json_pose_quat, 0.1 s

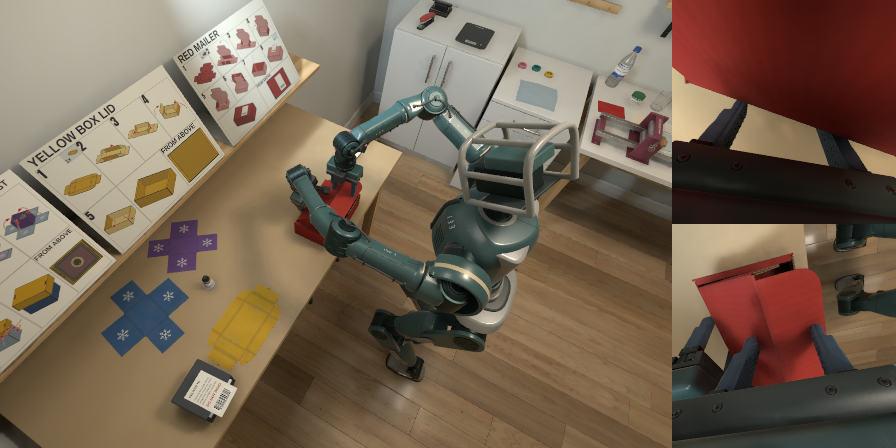R 478 -16 969, -5 -1 -100, -100 -2 5, 60. L 601 15 857, -1 -31 -95, -2 95 -31, 80. Base. Camera 172 724 1957, 22 -51 -83, -88 -48 6
{"right": {"position": [0.478, -0.016, 0.969], "rotation": [0.022, 0.715, -0.699, -0.014], "gripper": 0.060}, "left": {"position": [0.601, 0.015, 0.857], "rotation": [0.005, 0.007, -0.988, 0.155], "gripper": 0.080}, "base": [0.000, 0.000, 0.000]}

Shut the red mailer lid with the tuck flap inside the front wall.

{"right": {"position": [0.476, -0.016, 0.950], "rotation": [-0.031, 0.714, -0.699, 0.039]}, "left": {"rotation": [0.006, 0.007, -0.988, 0.154]}}
